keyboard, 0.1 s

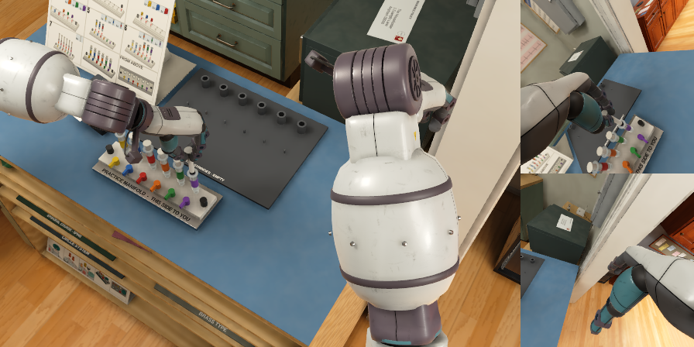R 201 697 545, 0 100 0, 76 0 65, 119, tips 21 -14 152, 30 130 154, 6 130 155. L -174 1000 754, 0 99 10, -88 5 -46, 0, tips 22 -48 153, 34 -66 155, 9 -69 154. Base. Camera 1189, -1 82 57, 100 2 0

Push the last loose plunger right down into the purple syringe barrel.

L> f3
